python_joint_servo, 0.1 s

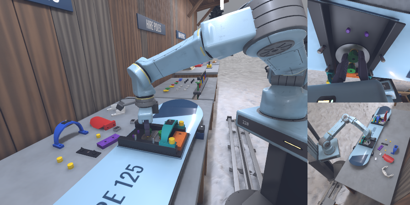R joints -32 69 -71 94 45 84 116, 613 -59 77, 0 0 -100, -26 -96 0, 24. Torso joints 568. Base. Camera 715 425 325, -25 -92 -30, -96 28 -7
arm.servo_j([-0.561, 1.210, -1.242, 1.635, 0.786, 1.474, 2.030])
arm.gripper.move(0.024)
torso.move(0.568)
base.move(0.000, 0.000, 0.000)

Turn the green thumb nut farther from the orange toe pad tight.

arm.servo_j([-0.566, 1.221, -1.256, 1.635, 0.791, 1.478, 2.068])
arm.gripper.move(0.000)
